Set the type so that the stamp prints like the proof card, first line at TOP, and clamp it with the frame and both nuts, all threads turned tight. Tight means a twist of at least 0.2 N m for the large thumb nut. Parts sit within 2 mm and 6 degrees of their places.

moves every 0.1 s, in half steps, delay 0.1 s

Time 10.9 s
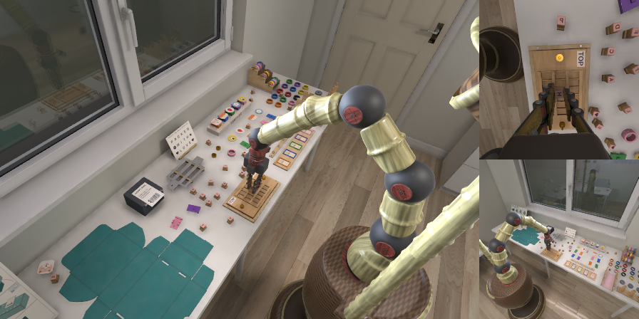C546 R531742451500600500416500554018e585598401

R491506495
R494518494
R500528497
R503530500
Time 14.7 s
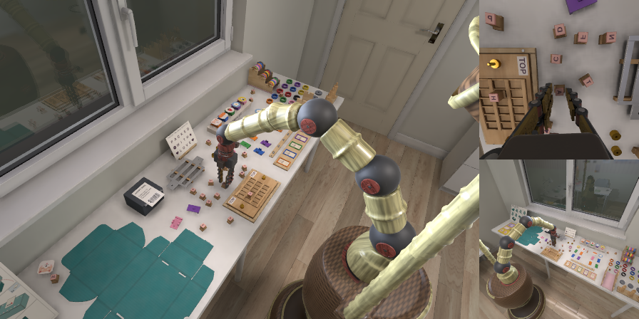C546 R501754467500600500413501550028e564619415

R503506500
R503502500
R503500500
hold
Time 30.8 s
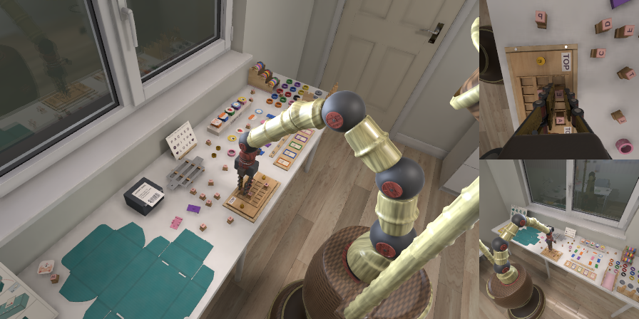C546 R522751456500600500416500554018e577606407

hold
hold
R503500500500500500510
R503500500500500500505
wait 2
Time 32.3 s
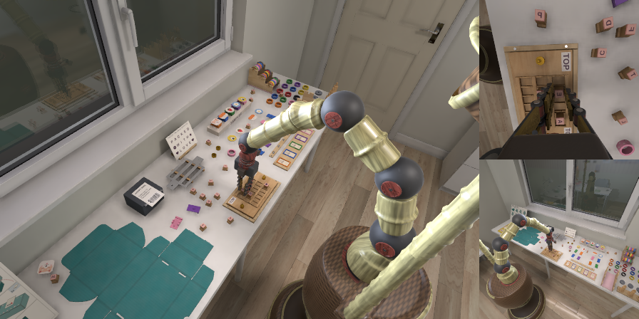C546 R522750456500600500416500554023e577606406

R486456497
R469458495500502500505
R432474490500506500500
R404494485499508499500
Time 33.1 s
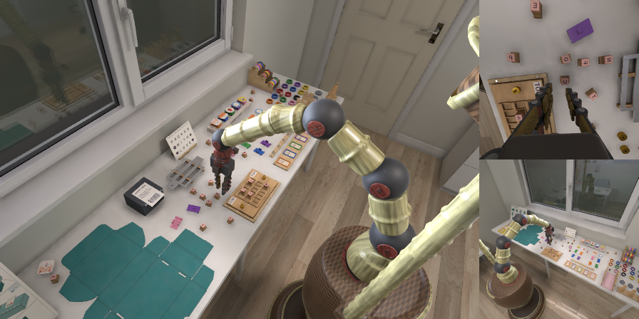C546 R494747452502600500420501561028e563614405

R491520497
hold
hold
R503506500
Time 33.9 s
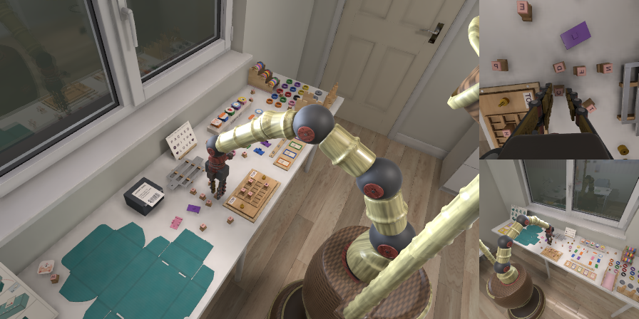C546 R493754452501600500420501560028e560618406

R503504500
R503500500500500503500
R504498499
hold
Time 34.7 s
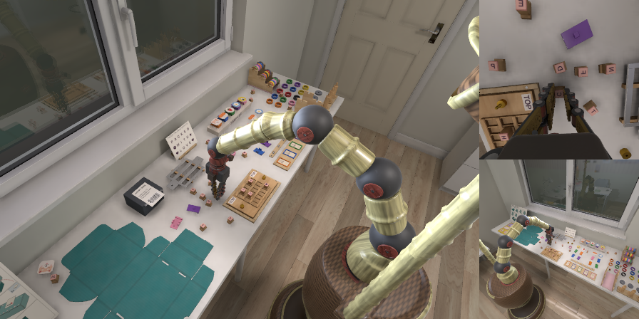C546 R493756452500600500420500560018e560619407

R506450503500500500504
R527426509
R558424517500498500500
R588442532500494500500
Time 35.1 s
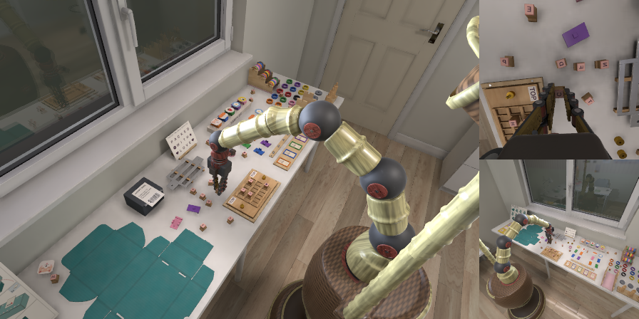C546 R498744454499600500419499559018e567611404

R610472542499494499500
R620494546499494499500
R615500544500494497500
R590510531500494497500
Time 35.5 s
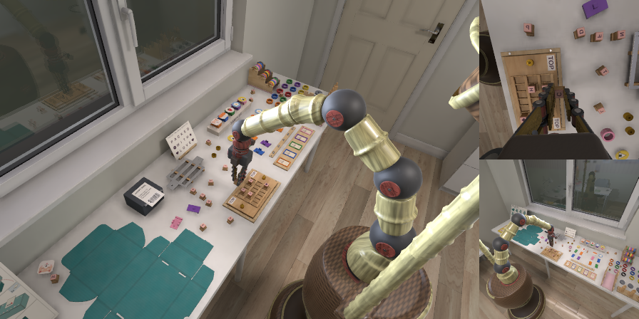C546 R521741462499600500417499555018e580604407

R557516519
R526514508501498499500
R511504503
hold
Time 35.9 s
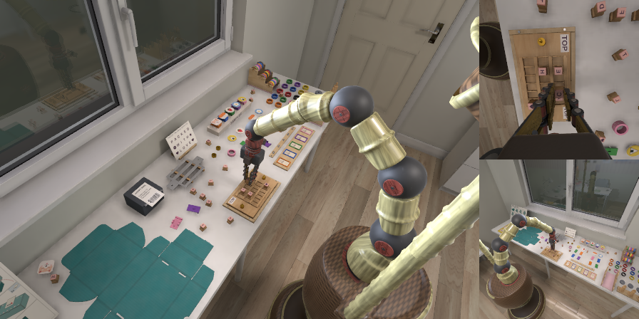C546 R528743465500600500416500554018e582604409

hold
R503510500
R504524501
R504530501
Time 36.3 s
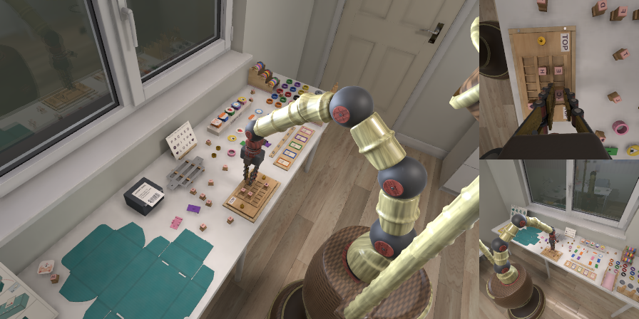C546 R528745465500600500416500554018e582604409

R503522500
R501518499
R503516497
R503510500
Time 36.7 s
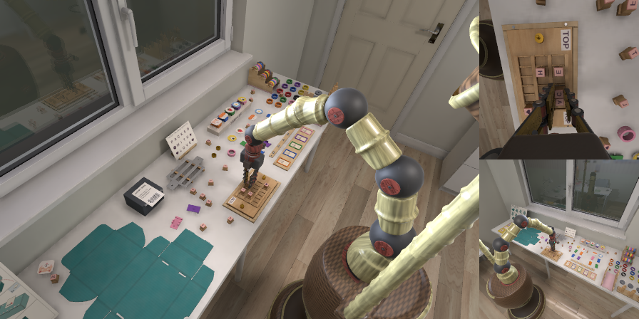C546 R528750465500600500416500554018e580607411

hold
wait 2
R503498500500500500510
R503498500500500500505
hold
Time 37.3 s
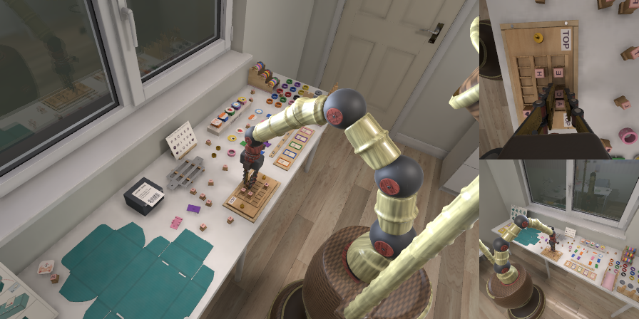C546 R528751465500600500416500554018e580608412

hold
hold
hold
hold
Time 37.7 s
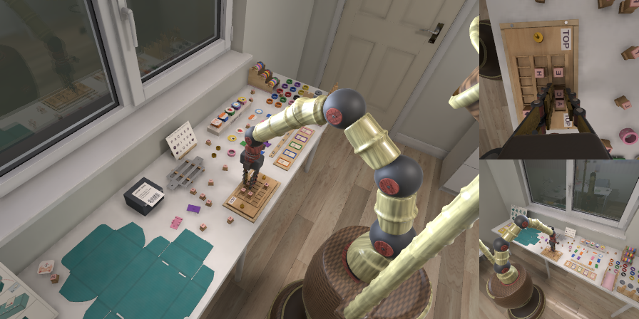C546 R529752465500600500416500554023e580608412

R501494499
R501488499
R503470500
R499456504500498500500
R481454523500488500500
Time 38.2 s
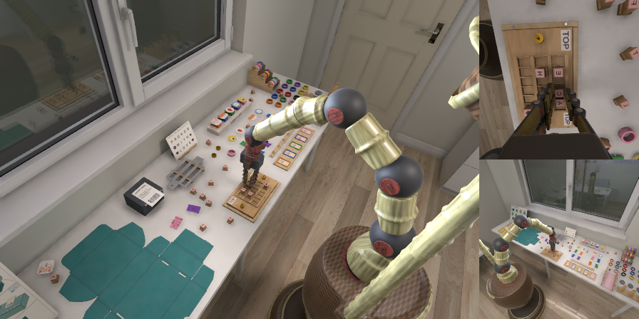C546 R528748465500600500416500554023e581606410

R460464547500476500505
R434482575500464500500
R417500595500456500500
R410512602500452500500
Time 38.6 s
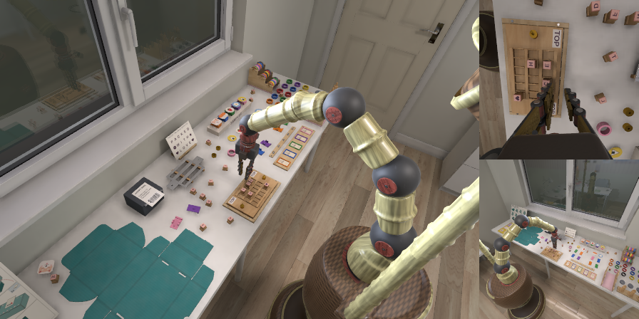C546 R518742476500600500407500537023e575613417

R416518596500452503500
R439526572500464503500
R465532542501478501500
R488524516
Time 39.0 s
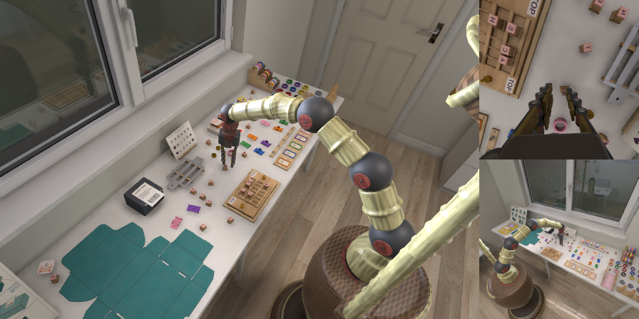C546 R503748494501600499400501509028e565629428

R497506503503498503500
R503496500
hold
hold
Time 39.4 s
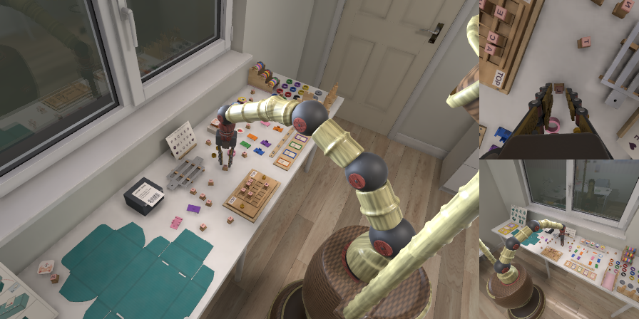C546 R502750495500600500400500506028e565630428

hold
R501498499
hold
hold
hold
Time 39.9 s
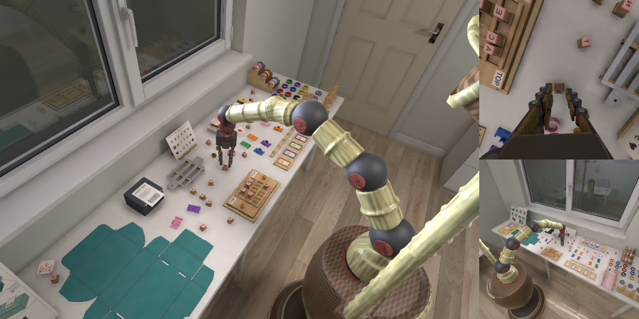C546 R501750495500600500400500507028e565630428

R501508499500502500500
R501520499
R503524497500502500500
R503518500501502501485
R503508500
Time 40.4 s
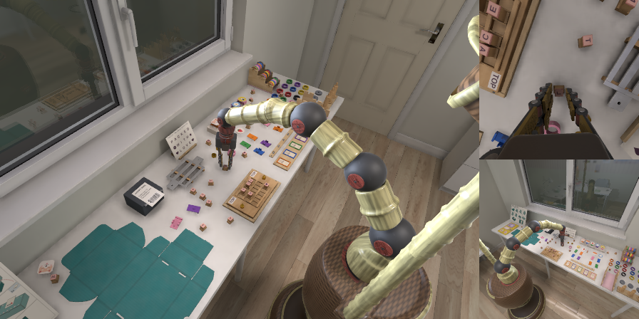C546 R501754495500600500400500508028e564632429

R504504499
hold
hold
hold
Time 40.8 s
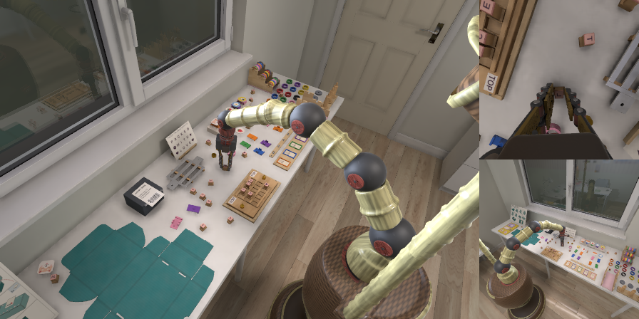C546 R501756495500600500400500508020e564632429

hold
hold
R501496499500500500493
R501496499500500500504
hold
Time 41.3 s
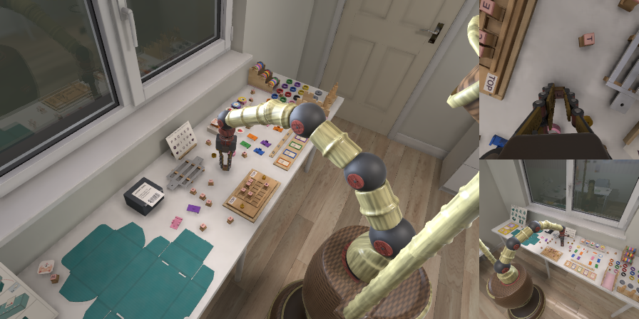C546 R501756495500600500400500508018e564632429

hold
hold
R503496500
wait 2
R503470500
R508444494
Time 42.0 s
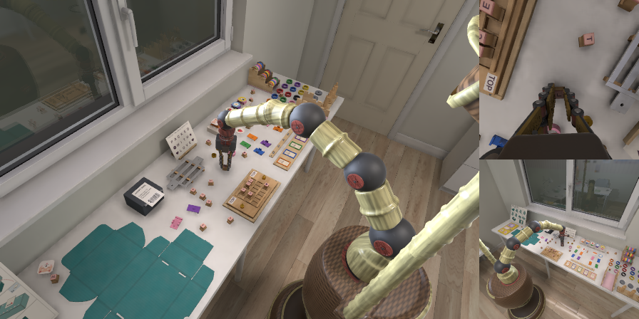C546 R501756495500600500400500508018e564633429

R532422478500508500500
R563428452499518499500
R589446433499528501500
R603468422497532500500
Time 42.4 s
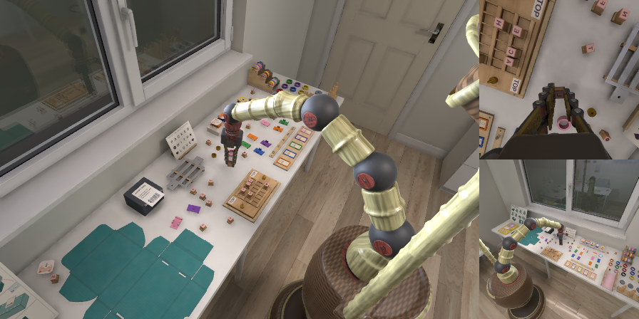C546 R509742489500600501401500516018e570621423

R612488416499534499500
R610492417499534499500
R610498414499534499500
R606502419497532497500
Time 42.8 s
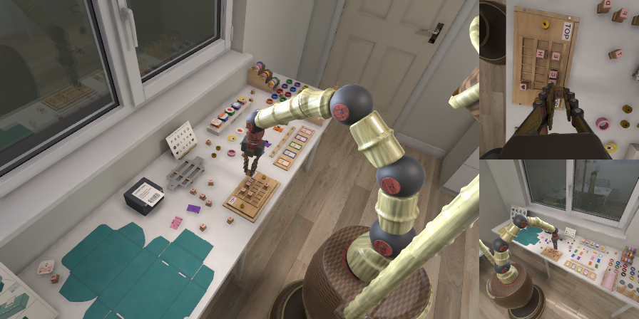C546 R531740472499600501408498539018e584605412

R584514436497526497500
R556522459499516499500
R527518481499508499500
hold
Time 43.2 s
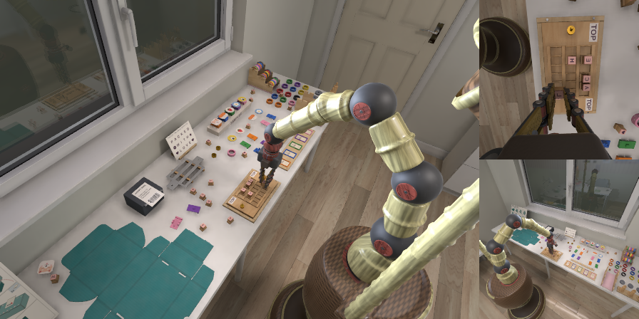C546 R547744460500600500416500554018e593598404

hold
hold
R503510500
R501524501
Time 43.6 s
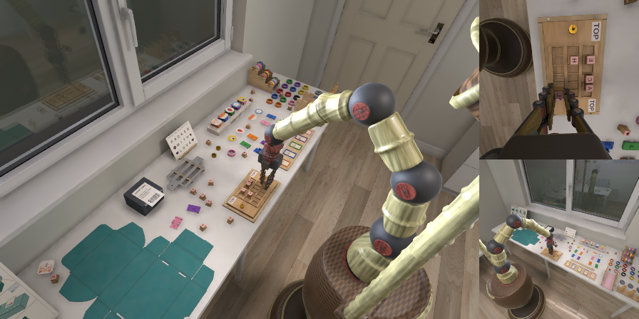C546 R546744460500600500416500554018e592599405

R501530501
R501526501
R503520497
R503516497
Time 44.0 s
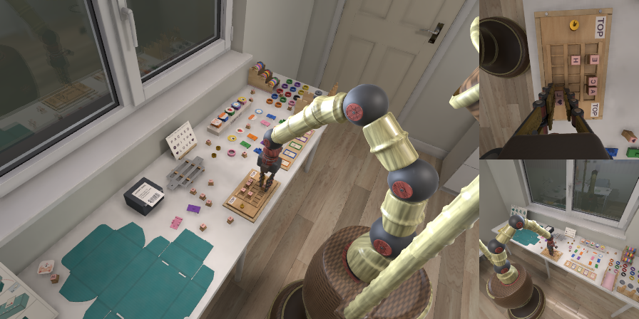C546 R546750460500600500416500554018e590601407

R503512497
hold
R503500500
hold
R503500500500500500510
R503500500500500500505
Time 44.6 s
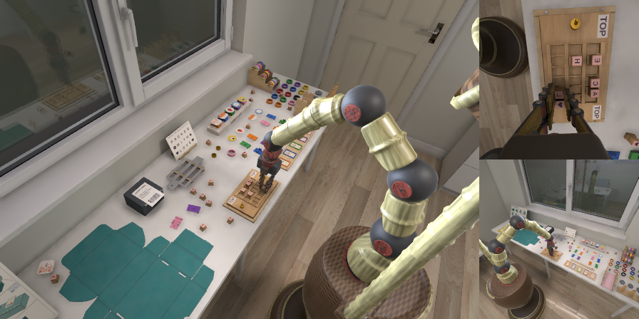C546 R546752460500600500416500554018e589602408

hold
hold
hold
R503492500
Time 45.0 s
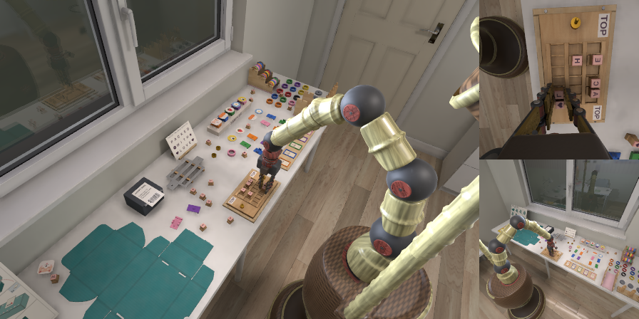C546 R546752460500600500416500554023e589603408

R503488500
R503474500
R500460497500502500500
R493454490500512500500
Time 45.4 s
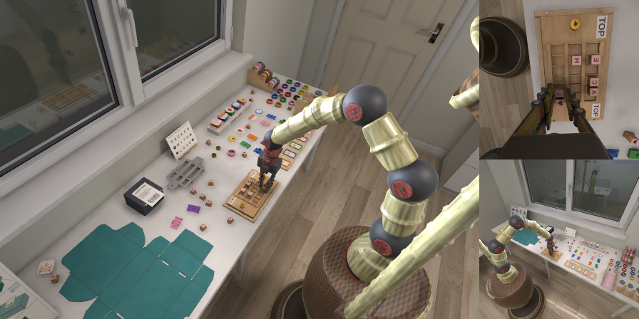C546 R546748460500600500416500554023e591600406

R481460479500526500505
R465474464500546500500
R454488453500562500500
R449496443500570500500
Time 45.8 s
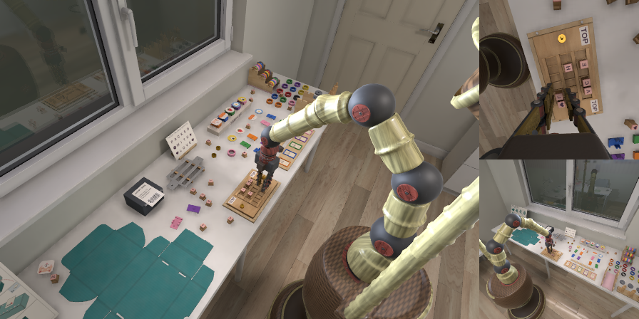C546 R540743453500600500436500577023e590598401

R449498443500572500500
R449498443500572500500
R448498444500572500500
R448498444499572501500
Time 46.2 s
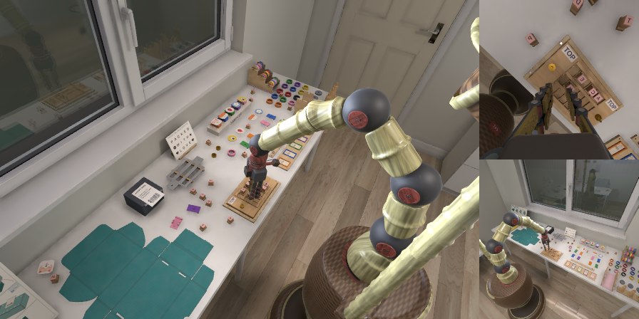C546 R530743443501600501475500597028e586598397

R448498444499572501500
R449500443499572501500
R448502442500572500500
R449510443500572500500
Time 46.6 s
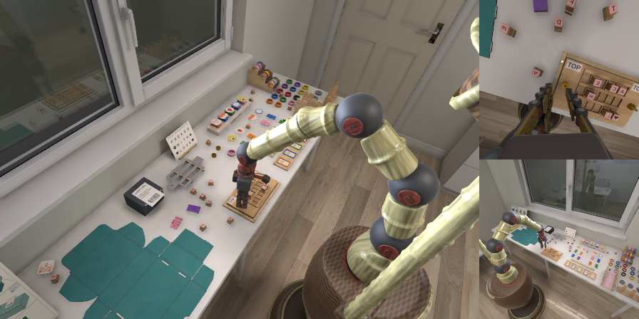C546 R517743430501600500532499595028e579599391

R451518447500570503500
R464528460500554503500
R478532474499534501500
R491520489499516501500
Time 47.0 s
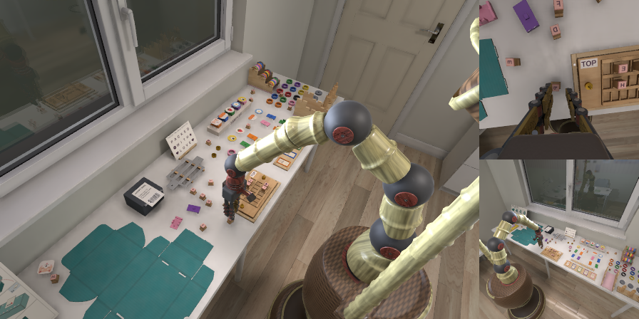C546 R509749421501600500565499576028e572603389

hold
R503496500
R504496499
R503500500
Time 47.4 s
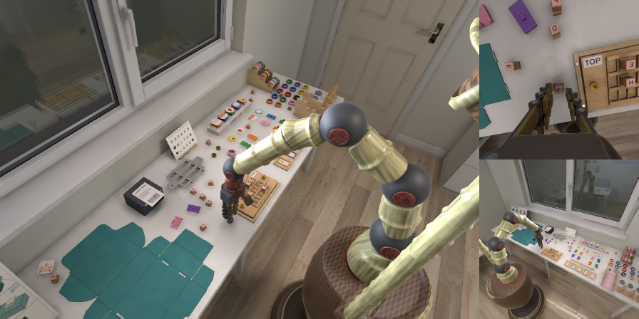C546 R508750421500600500567500574028e572603389

R500508500
R500518500
R501520499
R503518500500500500485
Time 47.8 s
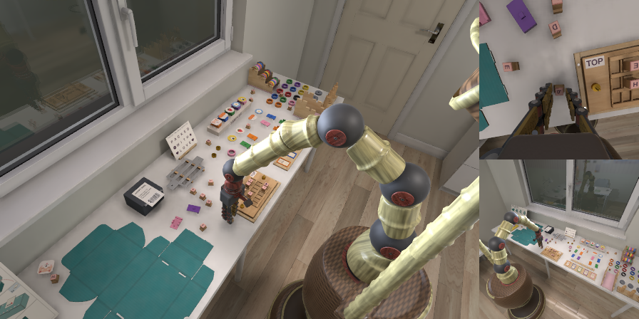C546 R508754421500600500567500574028e570605390

R503512500
R503506500
R503500500
hold
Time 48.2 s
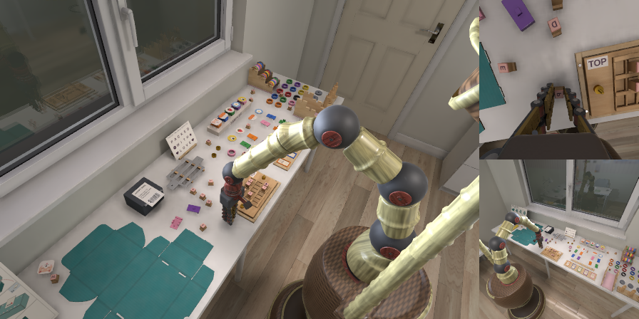C546 R508756421500600500567500574018e569607390

hold
hold
R503496500500500500493
R503496500500500500504
hold
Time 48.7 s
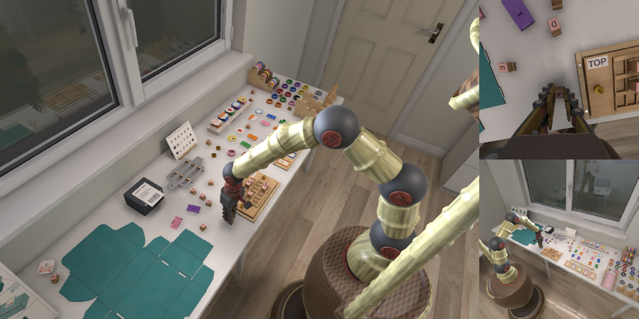C546 R508756421500600500567500574018e569607390

hold
R501478499
R503456503500502500500
R510434521500514500500
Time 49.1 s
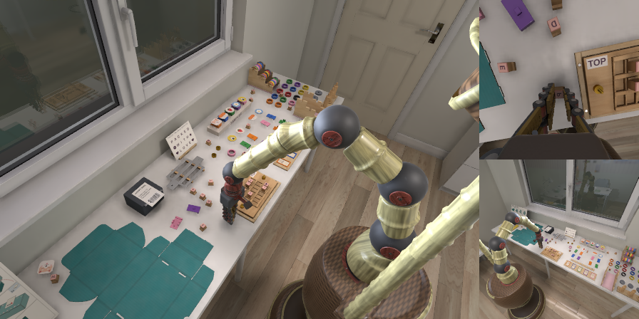C546 R508754421500600500567500574018e571605390

R523428542500532500500
R535440573500554500500
R547462595500572500500
R554482608500582500500
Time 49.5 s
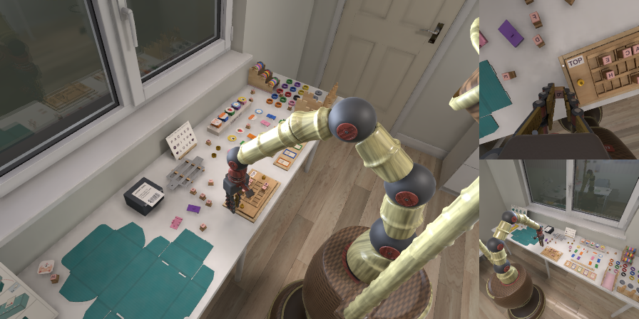C546 R513741431500600500585500553018e579600393

R554490611501584499500
R556494609503584497500
R556494609503584497500
R556498609503582500500
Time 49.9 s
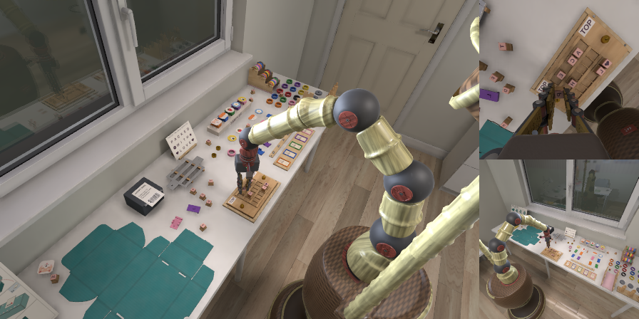C546 R524740454500600499600500496018e583601404

R553504604503578500500
R540514577501560499500
R524520548501538499500
R510516521
